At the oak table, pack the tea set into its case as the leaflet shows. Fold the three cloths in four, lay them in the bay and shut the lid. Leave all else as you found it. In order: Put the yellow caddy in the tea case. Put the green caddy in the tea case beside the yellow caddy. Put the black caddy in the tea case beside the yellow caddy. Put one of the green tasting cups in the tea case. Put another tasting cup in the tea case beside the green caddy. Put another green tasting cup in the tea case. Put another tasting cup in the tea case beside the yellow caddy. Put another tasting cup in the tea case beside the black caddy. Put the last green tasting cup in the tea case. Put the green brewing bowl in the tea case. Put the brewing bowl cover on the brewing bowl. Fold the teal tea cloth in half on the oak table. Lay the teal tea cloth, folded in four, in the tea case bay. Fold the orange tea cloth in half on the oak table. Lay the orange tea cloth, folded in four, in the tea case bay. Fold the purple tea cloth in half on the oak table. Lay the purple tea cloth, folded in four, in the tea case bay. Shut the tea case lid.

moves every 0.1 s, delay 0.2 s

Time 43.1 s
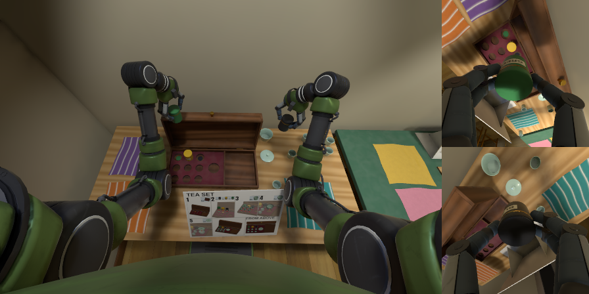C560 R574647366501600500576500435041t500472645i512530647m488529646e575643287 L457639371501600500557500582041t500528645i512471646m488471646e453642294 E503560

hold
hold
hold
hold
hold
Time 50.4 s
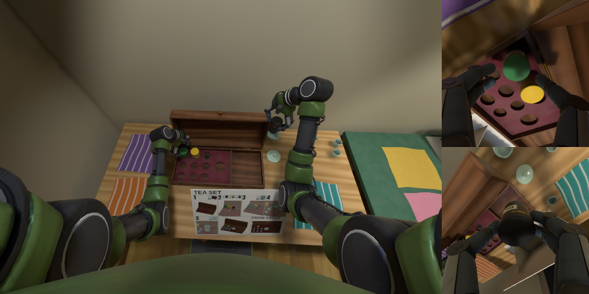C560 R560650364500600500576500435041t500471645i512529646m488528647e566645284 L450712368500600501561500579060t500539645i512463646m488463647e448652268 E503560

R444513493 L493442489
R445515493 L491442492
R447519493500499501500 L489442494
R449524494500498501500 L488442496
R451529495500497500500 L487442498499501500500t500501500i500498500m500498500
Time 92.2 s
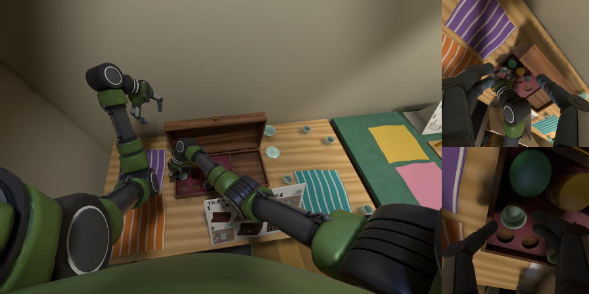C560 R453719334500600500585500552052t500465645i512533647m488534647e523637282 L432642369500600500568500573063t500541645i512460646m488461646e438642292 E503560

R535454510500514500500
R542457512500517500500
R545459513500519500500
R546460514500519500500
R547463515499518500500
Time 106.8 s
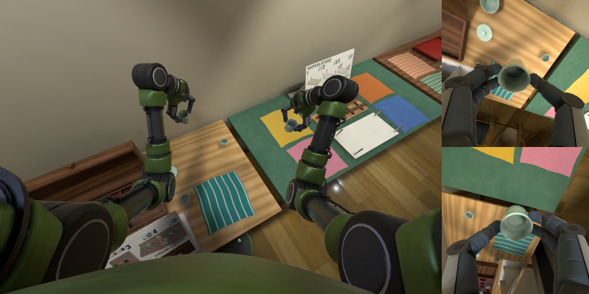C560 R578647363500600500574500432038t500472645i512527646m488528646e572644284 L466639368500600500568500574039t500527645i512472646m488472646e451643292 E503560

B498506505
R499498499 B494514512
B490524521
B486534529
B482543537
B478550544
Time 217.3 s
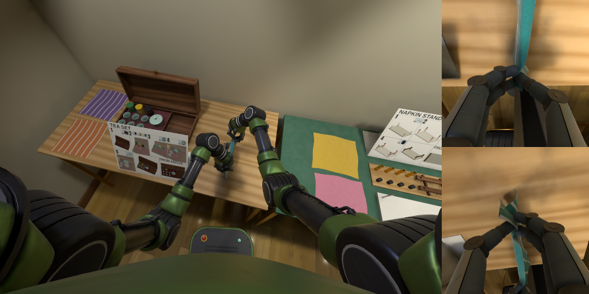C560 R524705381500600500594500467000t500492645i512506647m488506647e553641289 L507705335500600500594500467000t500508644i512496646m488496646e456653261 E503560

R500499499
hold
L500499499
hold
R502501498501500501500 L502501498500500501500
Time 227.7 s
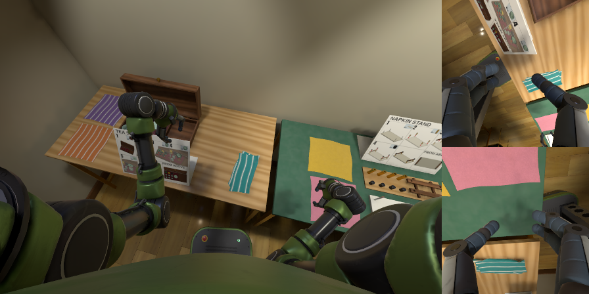C560 R619710302500600500477500403049t500466645i512533646m488533647e547653232 L455651351500600500568500573049t500533645i512467647m488468647e448651273 E503560

hold
hold
hold
B502503500
B507509500
B514517500
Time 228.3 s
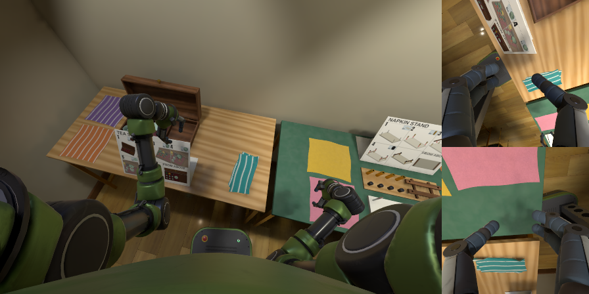C560 R619711302500600500477500403049t500466645i512533646m488533647e547653232 L455652351500600500568500573049t500533645i512467647m488468647e448651272 E503560

B520526500
B526534500
B531540499
B535545499
B538549500
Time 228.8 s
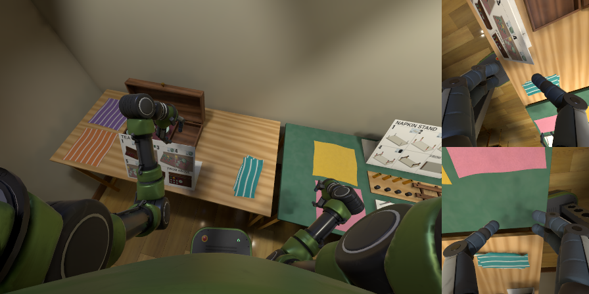C560 R618711303499600500477500403049t500466645i512533646m488533647e543653235 L454652352499600500568500573049t500533645i512467647m488468647e444651275 E503560

B541552500
B542553499
B542554499
B541553500
B540551500
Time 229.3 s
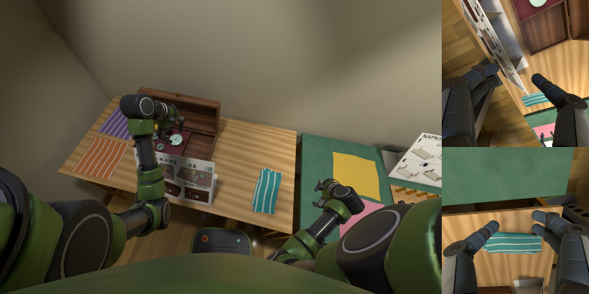C560 R619711303500600500477500403049t500466645i512533646m488533647e547653232 L455652352500600500568500573049t500533645i512467647m488468647e448651272 E503560

B537547500
B533543499
B528537499
B523530500
B517522500
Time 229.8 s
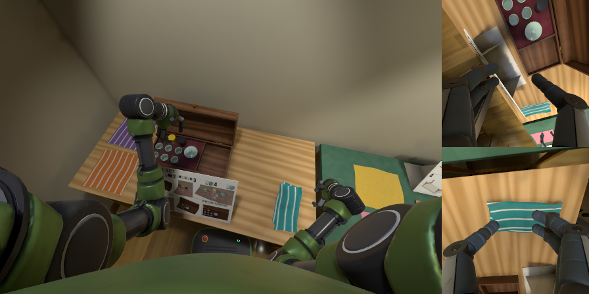C560 R619711302500600500477500403049t500466645i512533646m488533647e548653231 L455652351500600500568500573049t500533645i512467647m488468647e449651271 E503560

B510513500
B504505500
hold
hold
hold
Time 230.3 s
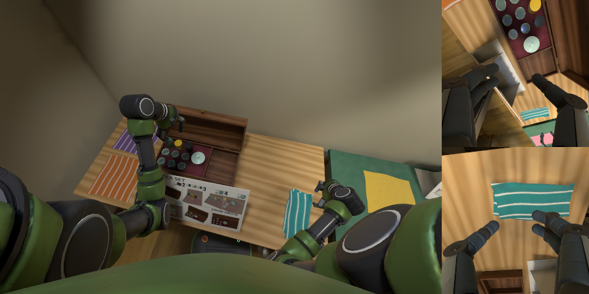C560 R620711301500600500477500403049t500466645i512533646m488533647e549653230 L456652350500600500568500573049t500533645i512467647m488468647e450651271 E503560

hold
hold
hold
hold
hold
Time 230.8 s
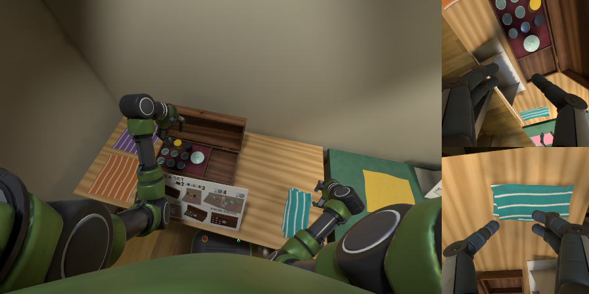C560 R619711303500600500477500403049t500466645i512533646m488533647e547653232 L455652352500600500568500573049t500533645i512467647m488468647e448651272 E503560

hold
R498508495t500499500i500501500m500501500
R494518492500501500500t500498500i500502500m500502500
R490531487500502500500
R487540483500503500500t500498500i500502500m500502500
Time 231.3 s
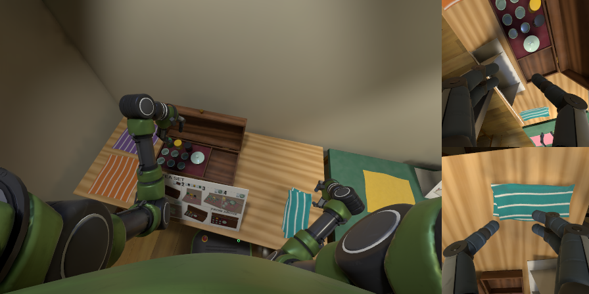C560 R619711302500600500477500403049t500466645i512533646m488533647e547653232 L455652351500600500568500573049t500533645i512467647m488468647e448651272 E503560

R486545480500503500500
R485548479500503500500t500498500i500502500m500502500
R486548480t500499500
R487548482500502499500m500501500
R491543486500502499500
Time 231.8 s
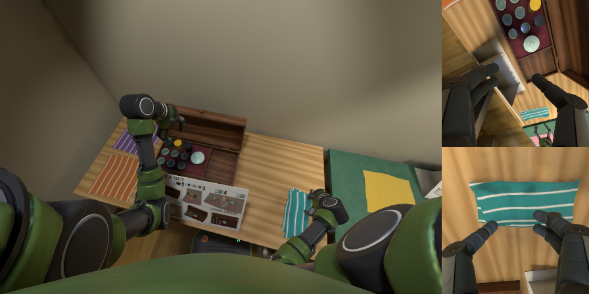C560 R614729295500600500473500404054t500464645i512535646m488535647e542652228 L455652351500600500568500573049t500533645i512467647m488468647e448651272 E503560

R495537491
R498527496
R499519498
R499512499
R500509499
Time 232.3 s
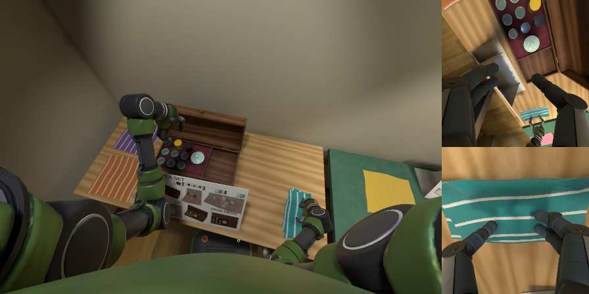C560 R610747290500600500471500404055t500463645i512536646m488536647e542652229 L455652351500600500568500573049t500533645i512467647m488468647e448651272 E503560

R500507499
R500506499
R500504499
R500503499
hold
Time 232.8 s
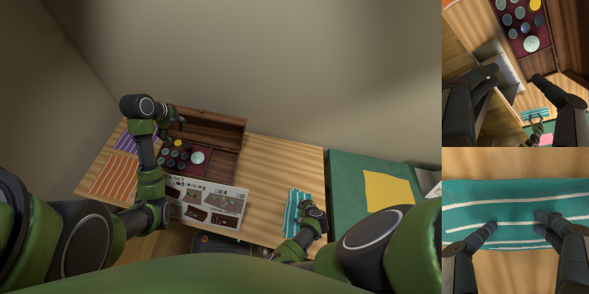C560 R610752290500600500471500404055t500463645i512536646m488536647e543653230 L455652351500600500568500573049t500533645i512467647m488468647e448651272 E503560

hold
hold
Rt500505500i500495500m500495500
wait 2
Rt500505500i500495500m500495500
Rt500505500i500495500m500495500
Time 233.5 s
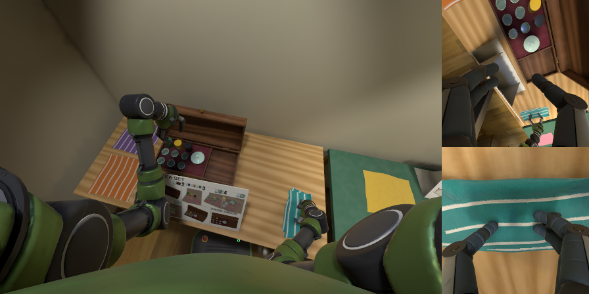C560 R610752290500600500471500404051t500466645i512534646m488534646e544653231 L455652351500600500568500573049t500533645i512467647m488468647e448651272 E503560

Rt500505500
Rt500505500i500495500m500495500
Rt500505500i500495500m500495500
Rt500505500
Rt500505500i500495500m500495500
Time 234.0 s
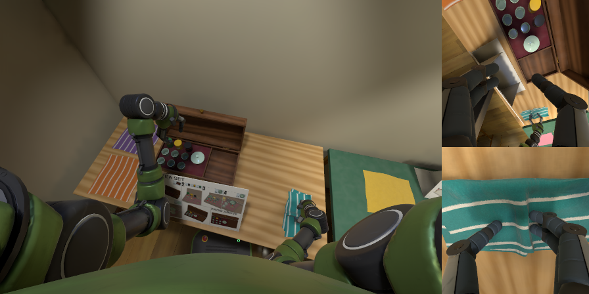C560 R610752290500600500471500404040t500472646i512528646m488529646e544653231 L455652351500600500568500573049t500533645i512467647m488468647e448651272 E503560

Rt500505500i500495500m500495500
Rt500505500
Rt500505500i500495500m500496500
Rt500505500i500495500m500496500
Rt500505500m500496500
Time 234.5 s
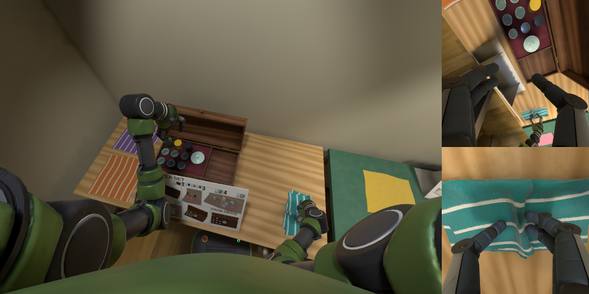C560 R610752290501600500471500404027t500478646i512522646m488522646e544653230 L455652351500600500568500573049t500533645i512467647m488468647e448651272 E503560

Rt500505500i500495500m500496500
Rt500505500i500495500m500495500
Rt500505500i500495500
Rt500505500i500495500m500495500
Rt500505500i500495500m500495500
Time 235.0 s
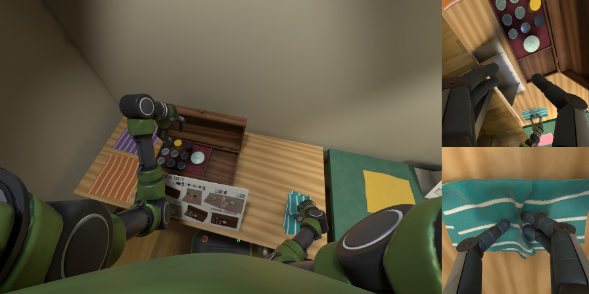C560 R610752290501600500471500404016t500484646i512516647m488518646e544653230 L455652351500600500568500573049t500533645i512467647m488468647e448651272 E503560

Rt500505500i500495500
Rt500505500i500495500m500495500
Rt500505500i500495500m500495500
R499502499t500505500i500495500m500495500
Rt500501500i500494500m500494500
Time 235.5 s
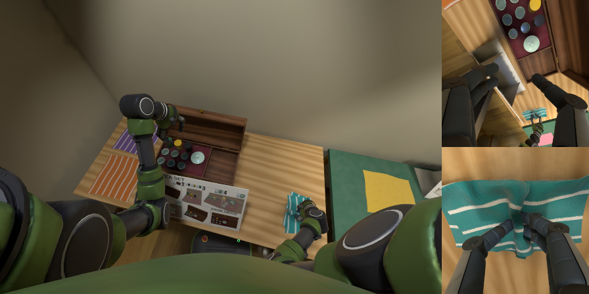C560 R610752290501600500471500404003t500491646i512510647m488512647e544653230 L455652351500600500568500573049t500533645i512467647m488468647e448651272 E503560

Ri500493499m500493499
R499503498500500501500i500497499m500493499
Rt500508496i500494497m500494497
Rt500518491i500487493m500487493
Rt500527485i500479490m500481490
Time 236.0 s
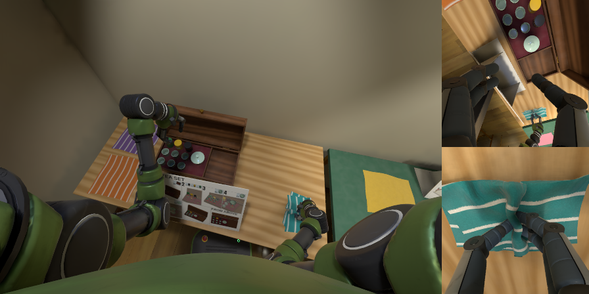C560 R610752290501600500471500404001t500490647i512507648m488509648e544653231 L455652352500600500568500573049t500533645i512467647m488468647e448651273 E503560

R499502499t500529483i500477488m500478489
hold
hold
hold
hold
hold
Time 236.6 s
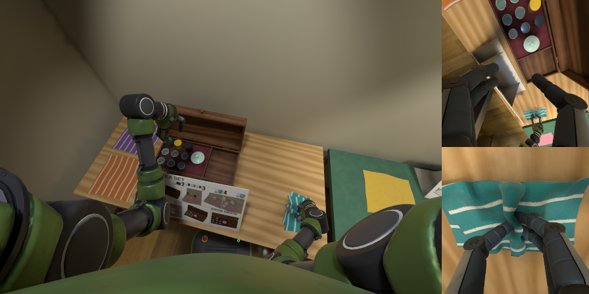C560 R610752290500600500471500404000t500491646i512507647m488508647e544653231 L455652352500600500568500573049t500533645i512467647m488468647e448651272 E503560

hold
R499500499
R499497499
R499493499
R500488499
R500483499
R500480500
R500480501
R501480502
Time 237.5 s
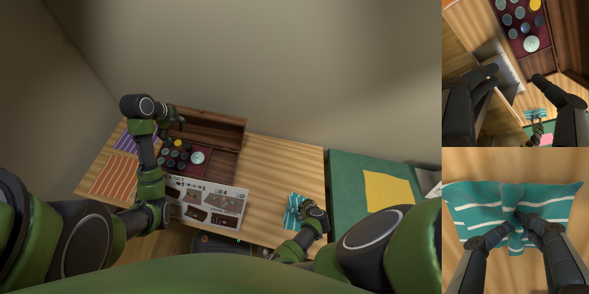C560 R610748290500600500471500404000t500492646i512507647m488508647e542652229 L455652351500600500568500573049t500533645i512467647m488468647e448651272 E503560

R501476503
R502470505
R501466507500499500500
R500465509500498500500
R499466511500496500500
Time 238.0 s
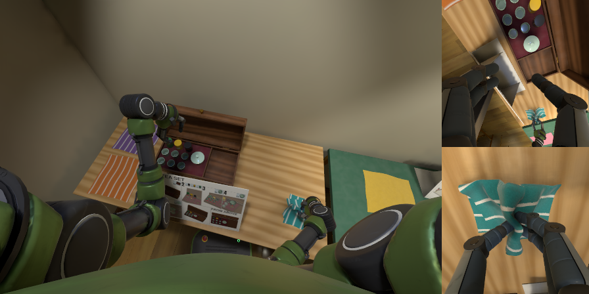C560 R610738291500600500471500404000t500492646i512507647m488508647e540651227 L455652351500600500568500573049t500533645i512467647m488468647e448651272 E503560

R499467514500495500500
R498468516500493500500
R495470519500491500500
R490475521500487500500
R486481523500483501500
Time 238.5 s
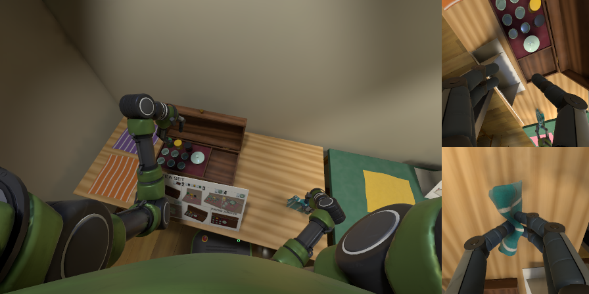C560 R610723297500600500477500403000t500493645i512507647m488507647e541651226 L455652351500600500568500573049t500533645i512467647m488468647e448651272 E503560

R482487524500481501500
R481490525501480501500
R479492524501480500500
R480492524501480500500
R482493520500483500500
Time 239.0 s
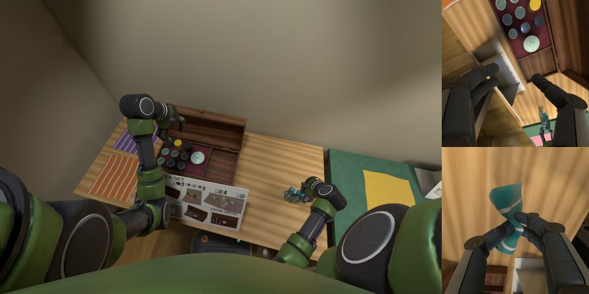C560 R604715307500600499501499400000t500493645i512507647m488507647e546652226 L455652351500600500568500573049t500533645i512467647m488468647e448651272 E503560

R485494516500486501500
R489495512500490501500
R493497508500493501500
R496498504501496500500
R498499501501498500500
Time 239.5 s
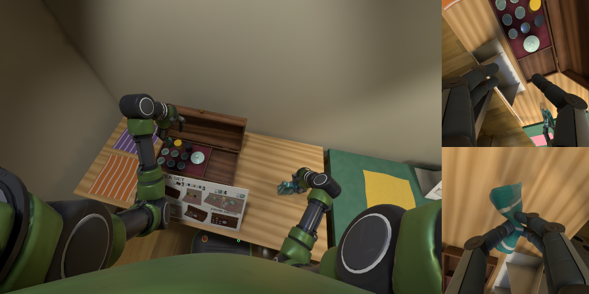C560 R596713316500600500525500403000t500493645i512507647m488507647e551653229 L455652351500600500568500573049t500533645i512467647m488468647e448651272 E503560

hold
R500499499
hold
hold
hold
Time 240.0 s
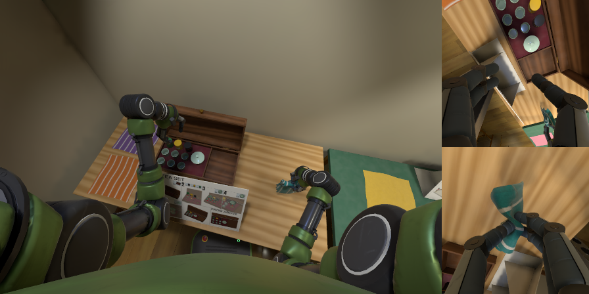C560 R595712317500600500529500404000t500493645i512507647m488507647e551654229 L455652351500600500568500573049t500533645i512467647m488468647e448651272 E503560

hold
hold
hold
hold
R493499504500496500500
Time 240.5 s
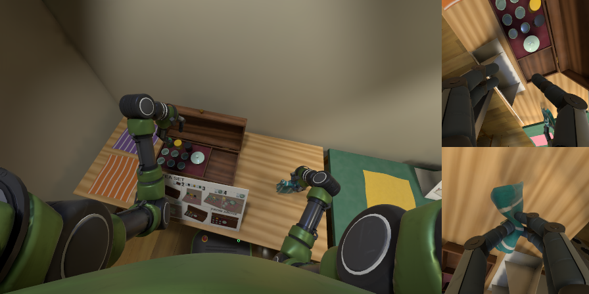C560 R595712317500600500529500404000t500493645i512507647m488507647e551654229 L455652351500600500568500573049t500533645i512467647m488468647e448651272 E503560

R485498509500492500500
R473496517500487500500
R465495523500484500500
R460494526500481500500
R459494527500480500500
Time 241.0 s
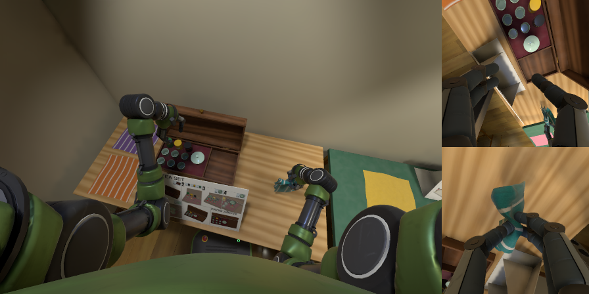C560 R591712321500600500536500407000t500493645i512507647m488507647e553654230 L455652351500600500568500573049t500533645i512467647m488468647e448651272 E503560

R459494528500480501500
R459494528500480501500
R459494527500481501500
R458494527501481501500
R458494526501481501500
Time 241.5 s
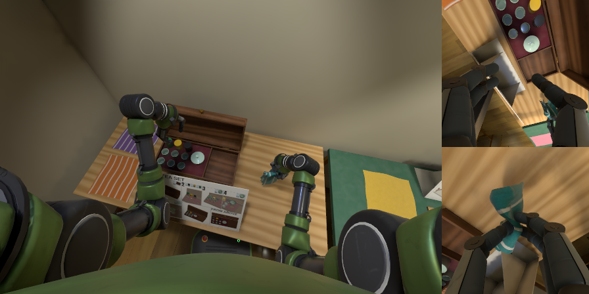C560 R573709333500600500562499422000t500493645i512507647m488507647e559655236 L455652351500600500568500573049t500533645i512467647m488468647e448651272 E503560

R457495525501481501500
R455496521501483501500
R453497518501486502500
R452498515501487502500
R452499514501488503500
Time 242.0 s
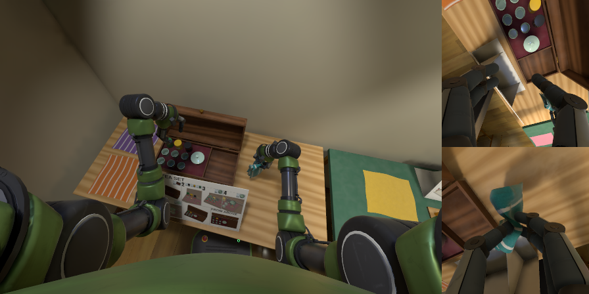C560 R554707344500600500582500442000t500493645i512507647m488507647e561655248 L455652351500600500568500573049t500533645i512467647m488468647e448651272 E503560

R452499513501488503500
R452499513501489503500
R452499512501489503500
R452499513501489503500
R452500513501490503500
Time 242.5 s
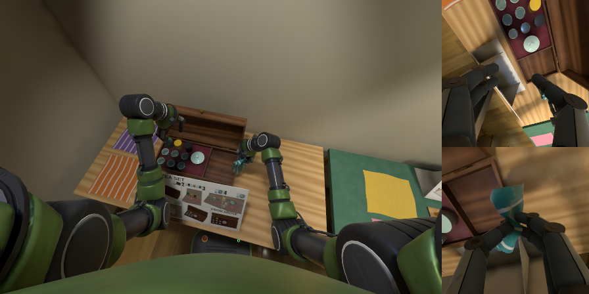C560 R532707351497600501591503459000t500493645i512507647m488507647e559654257 L455652351500600500568500573049t500533645i512467647m488468647e448651272 E503560

R451500512501490502500
R451502511501492502500
R452503511501494503500
R452505511501497503500
R454507510502498503500
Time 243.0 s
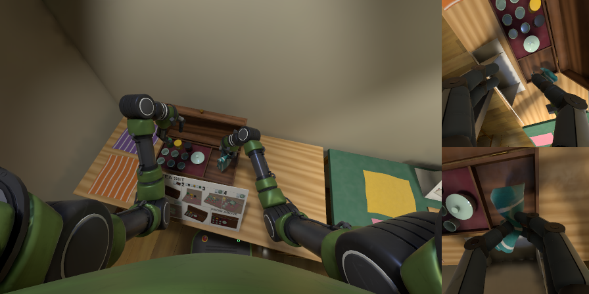C560 R511708357494600501596506473000t500493645i512507647m488507647e553651267 L455652351500600500568500573049t500533645i512467647m488468647e448651272 E503560

R461510508502498504500
R470513506
R480513504501499504500
R488511502501500503500
R495510500501500503500
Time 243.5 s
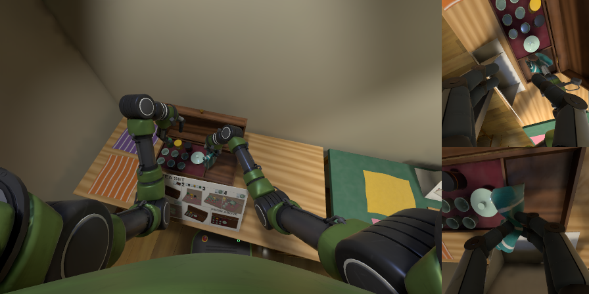C560 R492712361489599502597511477000t500493645i512507647m488507647e547647276 L455652351500600500568500573049t500533645i512467647m488468647e448651271 E503560

R500511499501500503500
R503515499501500505500
R506520498502500506500
R510521497502500506500
R514520495502500505500
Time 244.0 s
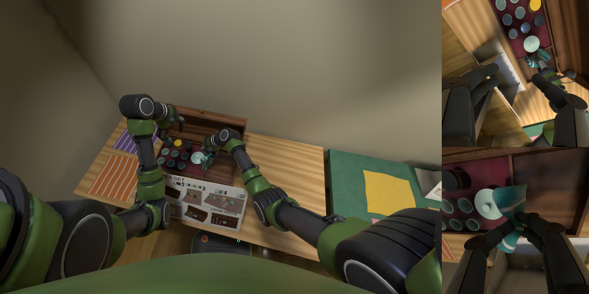C560 R489717362484599504596516478000t500493645i512507647m488507647e546646277 L455652351500600500568500573049t500533645i512467647m488468647e448651272 E503560

R518517495501500505500
R520515494501500504500
R521514495501500504500
R520515494501500504500
R519516494
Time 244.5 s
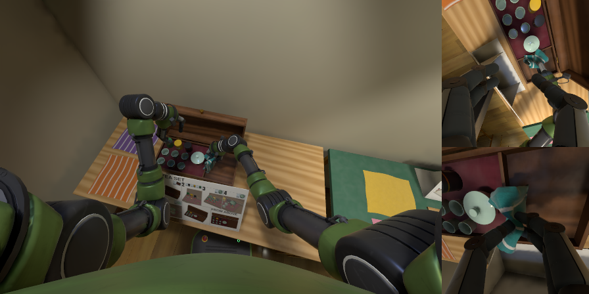C560 R494726361476597506594524478000t500493645i512507647m488507647e549648276 L455652351500600500568500573049t500533645i512467647m488468647e448651271 E503560

R518517495501500502500
R517517495501500502500
R517518495501500502500
R516518495
R516518495500500501500
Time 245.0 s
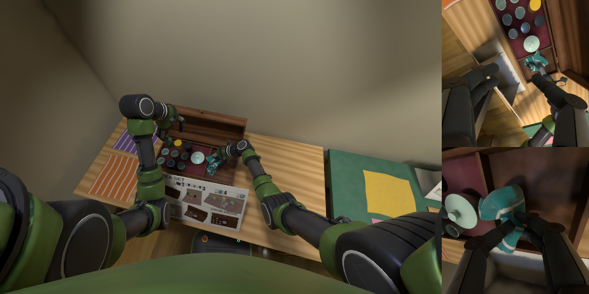C560 R502733359472596507593529478000t500493645i512507647m488507647e552648275 L455652351500600500568500573049t500533645i512467647m488468647e448651272 E503560

R516518496500500501500
R515518495
R514516496
R511513496
R508509497
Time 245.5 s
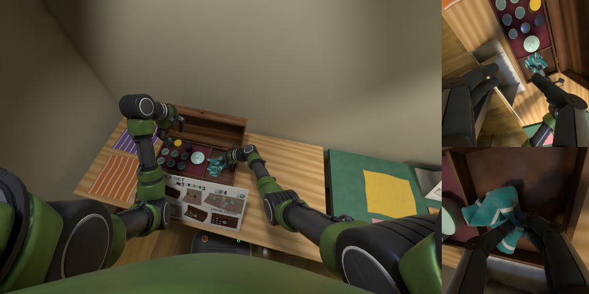C560 R509742357470595507593531478000t500493645i512507647m488507647e554648277 L455652351500600500568500573049t500533645i512467647m488468647e448651272 E503560

R505506497
R503503498
hold
hold
hold
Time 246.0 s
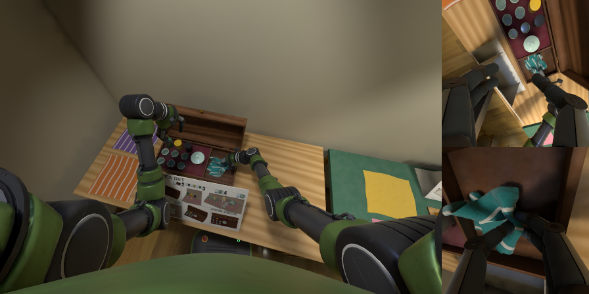C560 R513746356470595507593531478000t500493645i512507647m488507647e555646280 L455652351500600500568500573049t500533645i512467647m488468647e448651272 E503560

hold
R503499499
R505499498t500526485i500478489m500481490
R505498498t500519489i500485492m500487493
R503497498t500507496i500495496m500496497
R502496498t500490500i500510499m500510500
R503494498t500495500i500503499m500504500
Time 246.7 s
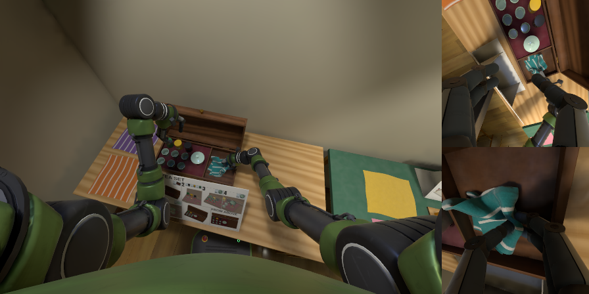C560 R514746356470595507593531478000t500493645i512507647m488507646e556647280 L455652351500600500568500573049t500533645i512467647m488468647e448651271 E503560

R505493498t500486501i500512500m500513501
R506491498t500494501i500505501m500505501
R508490497t500491500i500509500m500509500
R509489496
R511487496
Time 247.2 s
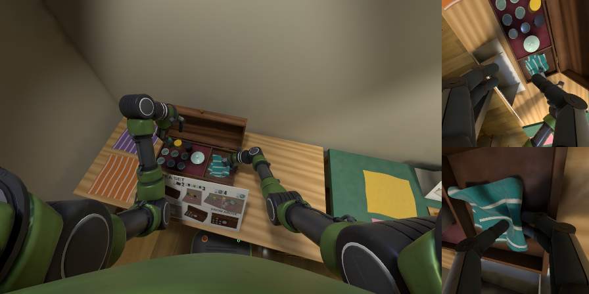C560 R516744356470595507593531478018t500482646i512517646m488517647e556648277 L455652351500600500568500573049t500533645i512467647m488468647e448651272 E503560

R512485496i500502500
R512481496
R511477497t500498500i500502500m500502500
R509474497500500498500
R506471498499501496500t500496500i500505500m500504500
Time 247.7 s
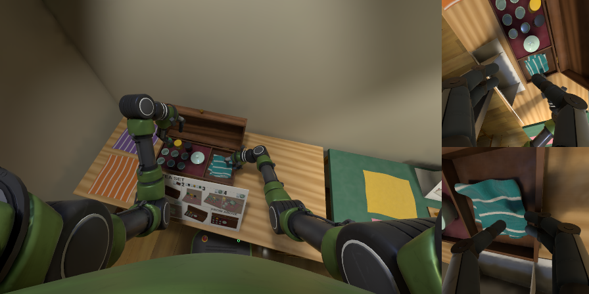C560 R520737354470595507593531478027t500477645i512521646m488522646e558650270 L455652351500600500568500573049t500533645i512467647m488468647e448651272 E503560

R505462499498502494500
R505453499497503492500t500496500i500504500m500505500
R508447499497505491500t500497500i500503500
R511446499497507491500t500497500i500503500m500504500
R515446499497511493500m500502500
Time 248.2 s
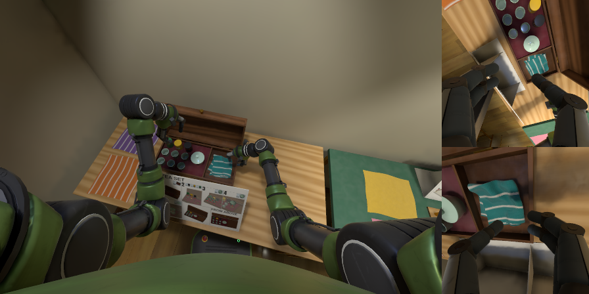C560 R524721354478597506594523475037t500472645i512527646m488527646e559652263 L455652351500600500568500573049t500533645i512467647m488468647e448651272 E503560

R518447499497514494500t500497500i500503500m500502500
R521448498497516495500t500498500
R522449498497517495500t500498500m500502500
R522449499497517496500
R522449499497517496500t500498500i500502500m500502500
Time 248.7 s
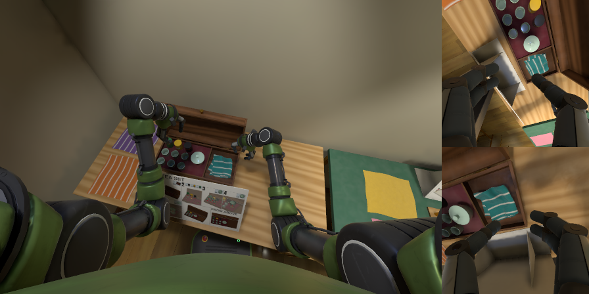C560 R531698354489599504590512457044t500469645i512530646m488530646e559653258 L455652351500600500568500573049t500533645i512467647m488468647e448651272 E503560

R522448499497517495500
R521449499497517495500t500498500m500502500
R519456499497515495500
R516464499498513496500
R511473499498509497500
